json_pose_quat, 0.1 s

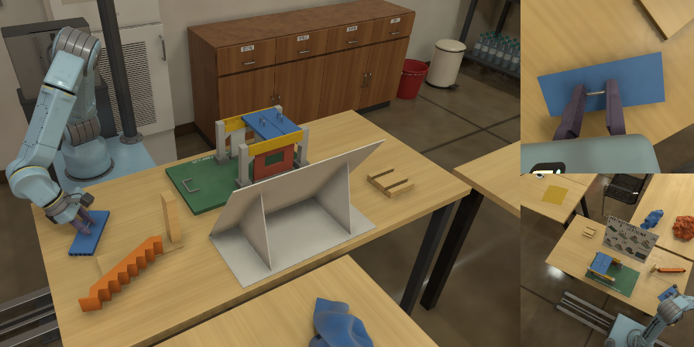R 499 -81 29, 25 43 -87, 87 -49 0, 26. Base. Camera 1395 -99 809, -68 41 -60, 50 86 2
{"arm": {"position": [0.499, -0.081, 0.029], "rotation": [0.128, -0.834, -0.487, -0.223], "gripper": 0.026}, "base": [0.000, 0.000, 0.000]}

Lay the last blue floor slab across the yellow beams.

{"arm": {"position": [0.499, -0.081, 0.036], "gripper": 0.018}}
